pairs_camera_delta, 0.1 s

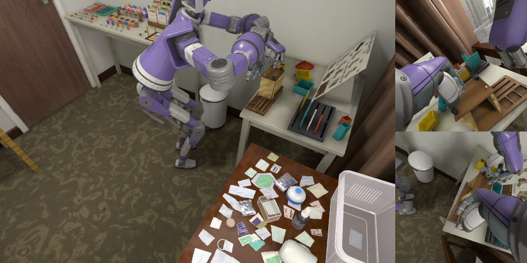R 259 -264 1128, -25 85 46, 62 -23 75, 18, tips 15 30 124, 24 63 125, 6 63 126, -10 40 66. L 402 -341 1193, 13 83 54, -64 -34 69, 0, tips 21 -44 80, 18 -46 124, 6 -44 74, -10 -41 66. Base. Camera 1590, -3 -68 -74

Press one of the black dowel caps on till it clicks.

R: position x=+0 y=+0 z=+0 grip=+1 thumb thumb_x=+0 thumb_y=-1 thumb_z=-1 middle middle_x=+0 middle_y=+0 middle_z=-1 ring ring_x=+0 ring_y=+0 ring_z=+0 | L: position x=+0 y=-6 z=-7 thumb thumb_x=+0 thumb_y=+0 thumb_z=+0 index index_x=-1 index_y=-2 index_z=+1 middle middle_x=+0 middle_y=+0 middle_z=+0 ring ring_x=+0 ring_y=+0 ring_z=+0 | base forward=+0 left=+0 turn_left=+0.0
